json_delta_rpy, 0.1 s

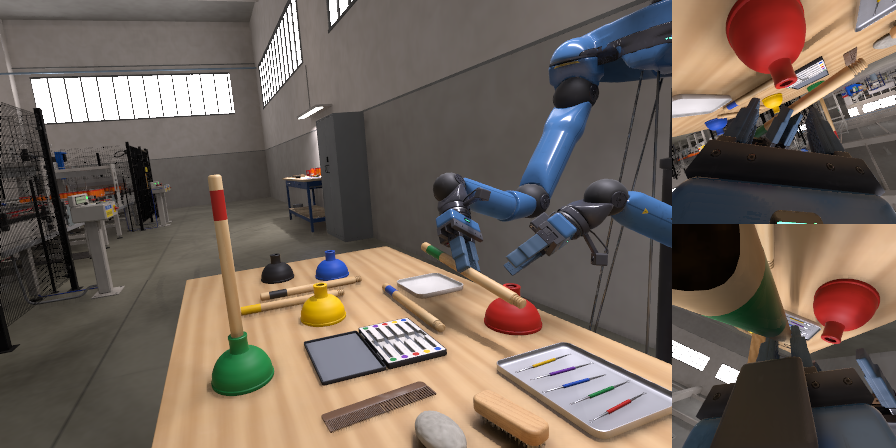R 664 59 123, 28 68 -68, -85 -16 -51, 21. L 576 90 123, 82 -22 -53, 51 71 48, 66. Base. Camera 1130 738 367, -27 -95 -16, -95 29 -9

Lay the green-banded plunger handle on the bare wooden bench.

{"right": {"position": {"x": 5.3, "y": -2.4, "z": -13.4}, "rotation": {"roll": 3.1, "pitch": 7.0, "yaw": -7.6}, "grip": 0.00}, "left": {"position": {"x": 3.3, "y": -0.9, "z": 2.6}, "rotation": {"roll": -9.4, "pitch": 3.4, "yaw": 4.8}}}
